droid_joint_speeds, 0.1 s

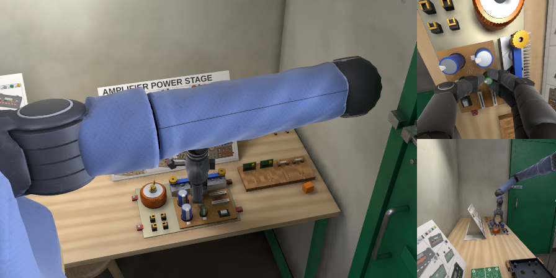R joints 73 87 -107 121 -57 -22 136, 448 -573 41, 8 -3 -100, 95 -30 9, 5, tips 0 -15 175, 15 10 177, -15 15 177. Torso joints 833. Base. Camera -591 -313 1180, 73 -21 -65, -27 -96 -1

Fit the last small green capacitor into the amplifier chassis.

[0.06, 0.09, 0.09, 0.05, -0.14, 0.08, -0.08, 0.93, 0.000, -0.014, 0.002, 0.000, 0.016, 0.001, 0.000, 0.018, 0.002, 0.000, 0.000, 0.000, 0.00]
